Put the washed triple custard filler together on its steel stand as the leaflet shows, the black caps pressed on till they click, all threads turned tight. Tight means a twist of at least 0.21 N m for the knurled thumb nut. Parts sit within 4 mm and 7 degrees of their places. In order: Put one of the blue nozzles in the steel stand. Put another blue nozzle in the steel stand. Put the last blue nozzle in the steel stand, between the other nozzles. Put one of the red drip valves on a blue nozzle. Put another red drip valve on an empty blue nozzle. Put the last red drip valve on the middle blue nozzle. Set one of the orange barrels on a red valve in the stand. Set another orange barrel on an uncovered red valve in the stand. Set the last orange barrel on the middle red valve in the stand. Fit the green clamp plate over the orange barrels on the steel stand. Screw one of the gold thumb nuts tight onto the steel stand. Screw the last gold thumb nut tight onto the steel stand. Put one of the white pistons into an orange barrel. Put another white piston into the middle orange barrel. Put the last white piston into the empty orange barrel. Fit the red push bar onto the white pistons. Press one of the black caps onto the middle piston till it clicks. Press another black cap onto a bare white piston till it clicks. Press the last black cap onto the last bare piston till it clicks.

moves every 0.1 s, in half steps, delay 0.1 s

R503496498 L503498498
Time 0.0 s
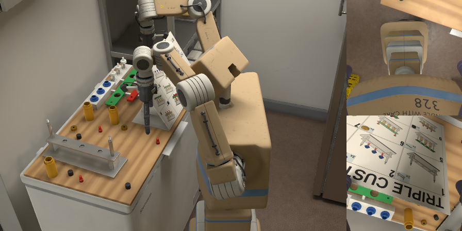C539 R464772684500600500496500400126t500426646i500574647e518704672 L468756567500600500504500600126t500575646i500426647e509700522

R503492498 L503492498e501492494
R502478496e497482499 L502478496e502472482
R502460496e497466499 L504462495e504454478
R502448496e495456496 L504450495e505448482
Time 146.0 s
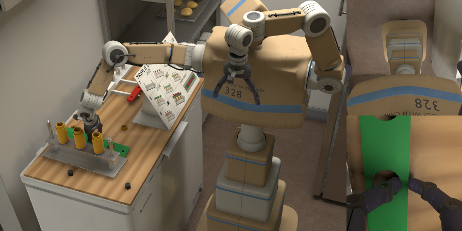C539 R401839637500595532546471584004t500491646i500511646e436731635 L544740568500600500407500536126t500575646i500426647e607681592

Ri500471483
Rt500521489
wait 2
R503490503
R503484503
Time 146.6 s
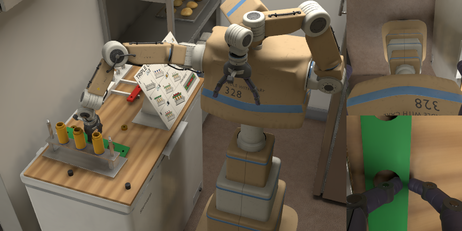C539 R401838638500595532546471584003t500491646i500511646e436730635 L544740568500600500407500536126t500575646i500426647e607681592

R502478500
R504476501
R504474501
R503476503500500502500
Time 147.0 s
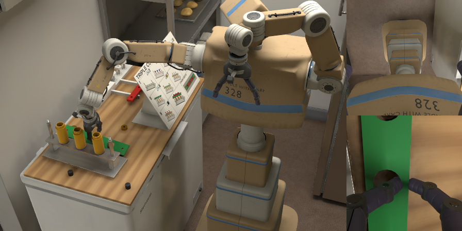C539 R401834638500595532546471584003t500491646i500511646e437727636 L544740568500600500407500536126t500575646i500426647e607681592

R503474505493500505500
R505472507489500506500
R506468510484500509500
R506468510483500511500
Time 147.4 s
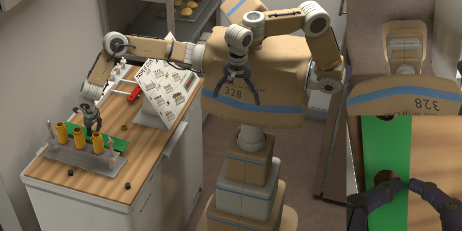C539 R401829638496597525547480586003t500491646i500511646e437721645 L544740568500600500407500536126t500575646i500426647e607681592

R507472508484500509500
R507478506489500506500
R505486503493500503500
hold
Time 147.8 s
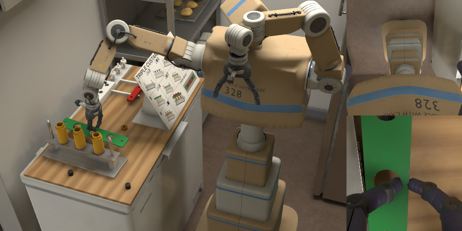C539 R401826639492598516547490587003t500491646i500511646e438717654 L544740568500600500407500536126t500575646i500426647e607681592

hold
hold
R503478507500502500500
R502460517500506502500
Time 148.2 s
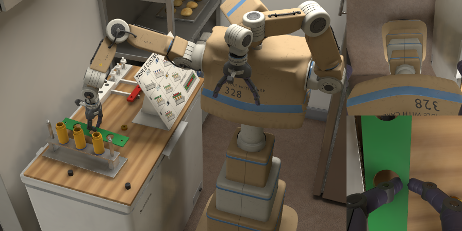C539 R401825639492598516548490587003t500491646i500511646e439716655 L544740568500600500407500536126t500575646i500426647e607681592

R500452539500516502500
R499458563498524502500
R497472581498532502500
R499486592498536502500
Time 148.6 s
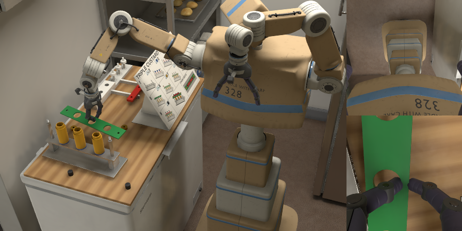C539 R401817651493599516561492579003t500491646i500511646e442712664 L544740568500600500407500536126t500575646i500426647e607681592

R500494596497540503500
R504494595497538503500
R508494594499538504500
R511494590499538504500
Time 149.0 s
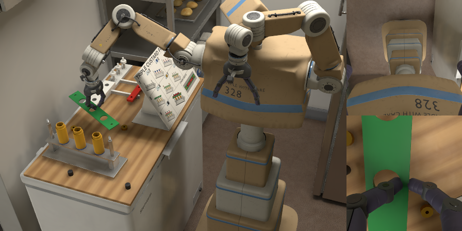C539 R401817670496599515580495559003t500491646i500511646e446711675 L544740568500600500407500536126t500575646i500426647e607681591

R516494589499538504500
R518494590499538504500
R524494589499538504500
R529494586499538504500
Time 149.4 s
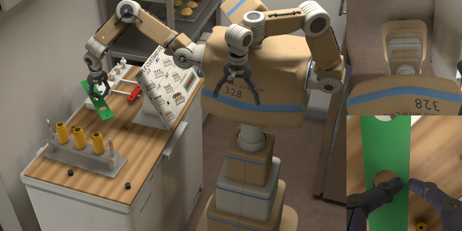C539 R404816689497599515594497534003t500491646i500511646e450710684 L544740568500600500407500536126t500575646i500426647e607681591

R533494585499538504500
R535494585501540504500
R540494582501538504500
R546494581501538504500
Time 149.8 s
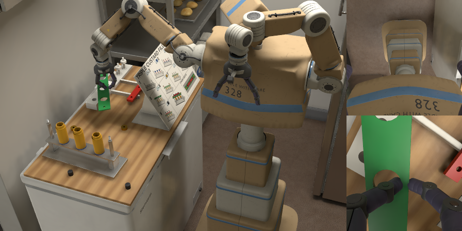C539 R411816706499599515600500507003t500491646i500511646e456709692 L544740568500600500407500536126t500575646i500426647e607681591

R552494581499538504500
R555496579499538504500
R557504578502538502500
R557516576502538502500
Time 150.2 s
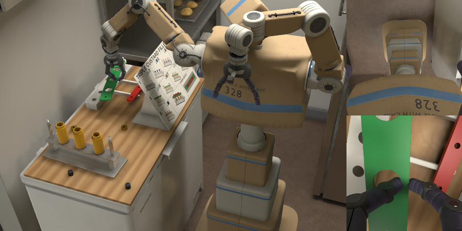C539 R421816723500599515598503479003t500491646i500511646e463709700 L544740568500600500407500536126t500575646i500426647e607681591

R548538562502532502500
R540556552502526502500
R524558530502514502500
R512546513502506502500e494540519
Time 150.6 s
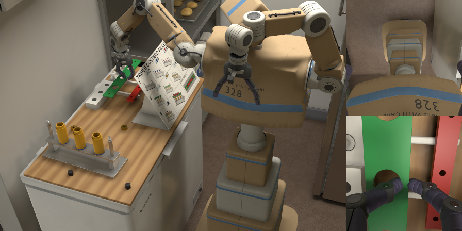C539 R429827734502599515592504462003t500491646i500511646e465716706 L544740568500600500407500536126t500575646i500426647e607681591

R506524501
R504506501502500500500
hold
hold
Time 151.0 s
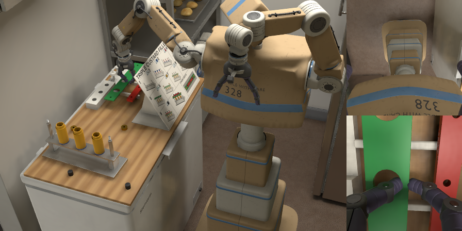C539 R430831734501599516592505461003t500491646i500511646e465719708 L544740568500600500407500536126t500575646i500426647e607681591

hold
hold
R500496498
hold
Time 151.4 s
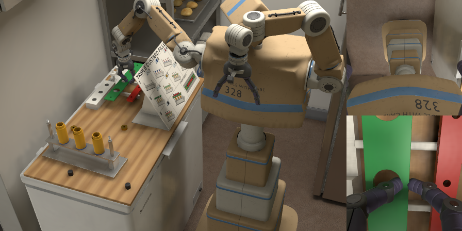C539 R430831734501599516592505461003t500491646i500511646e465719708 L544740568500600500407500536126t500575646i500426647e607681591

hold
R502498498
hold
hold
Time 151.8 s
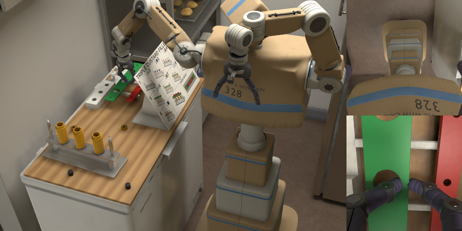C539 R430831734501599516592505461003t500491646i500511646e465719708 L544740568500600500407500536126t500575646i500426647e607681591

R502506500
R502516498500500502500
R502522498
R501522496
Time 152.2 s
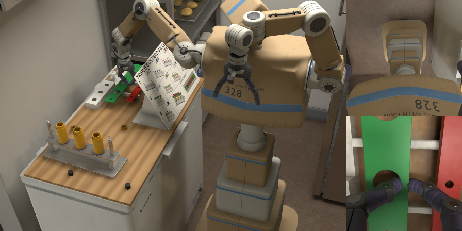C539 R429834733501599515592505461003t500491646i500511646e464722708 L544740568500600500407500536126t500575646i500426647e607681591

R502518498
R502512498
hold
hold
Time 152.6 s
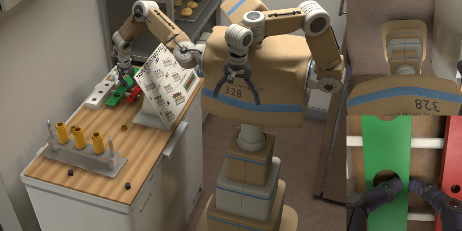C539 R429837733501599516592505461003t500491646i500511646e463724709 L544740568500600500407500536126t500575646i500426647e607681591

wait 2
R502500500t500510496i500484493
Rt500499500i500499500
Rt500498500i500502500
Rt500496500i500504500
Rt500494500i500506500
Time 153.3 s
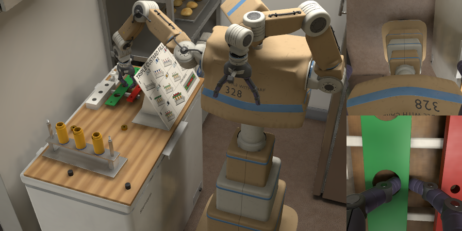C539 R429838733501599516592505461008t500488646i500513646e463724709 L544740568500600500407500536126t500575646i500426647e607681591

Rt500493500i500506500
Rt500496500i500503500
hold
Ri500499500
